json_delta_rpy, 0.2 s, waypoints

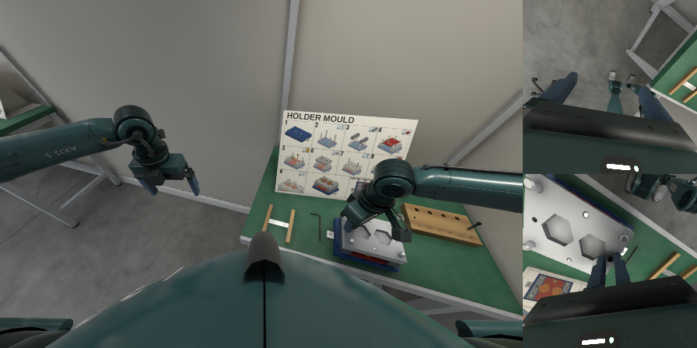R 334 -252 89, 1 0 -100, -46 89 0, 16. L 400 248 160, 0 0 -100, 0 -100 0, 110. Base. Camera 108 1 555, 67 1 -74, 1 -100 0

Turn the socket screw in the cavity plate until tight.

{"right": {"position": {"x": 0.0, "y": 0.1, "z": 0.0}, "rotation": {"roll": -0.5, "pitch": 0.1, "yaw": 20.0}, "grip": 0.00}, "left": {"position": {"x": 0.1, "y": -0.1, "z": 0.4}}, "base": {"forward": 0.2, "left": -0.2, "turn_left": 0.0}}
